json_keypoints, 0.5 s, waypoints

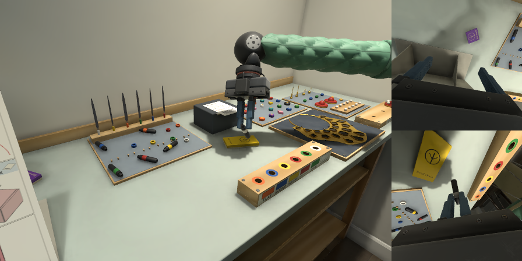R 666 -243 93, -35 36 -86, -90 -38 20, 13. L 818 332 237, 0 0 -100, 0 -100 0, 110. Base. Camera 297 182 349, 73 -52 -45, -58 -81 -1
{"right": {"points": [707.8, -286.8, 197.0, 681.2, -236.9, 89.8, 651.3, -249.4, 96.6]}, "left": {"points": [818.1, 332.1, 357.5, 817.9, 267.2, 237.4, 817.9, 397.2, 237.5]}, "base": [0.0, 0.0, 0.000]}

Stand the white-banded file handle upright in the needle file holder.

{"right": {"points": [609.6, -449.7, 168.1, 567.9, -362.9, 95.5, 547.6, -374.3, 97.3]}, "left": {"points": [818.0, 331.1, 357.8, 817.8, 266.3, 237.8, 817.8, 396.3, 237.9]}}
